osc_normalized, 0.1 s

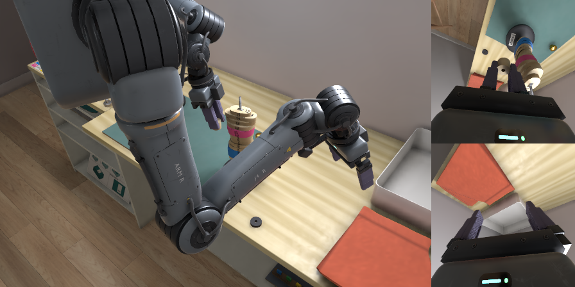R 469 -215 287, 34 0 -94, 0 100 0, 94. L 261 110 274, 17 -18 -97, 73 69 0, 26. Base. Camera -22 -716 948, 24 72 -65, 93 -37 -7

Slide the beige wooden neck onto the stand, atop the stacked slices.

[0.000, 0.000, 0.000, 0.000, 0.000, 0.000, -1.00, 0.066, 0.016, 0.120, 0.000, 0.000, 0.000, 1.00, 0.000, 0.000, 0.000]
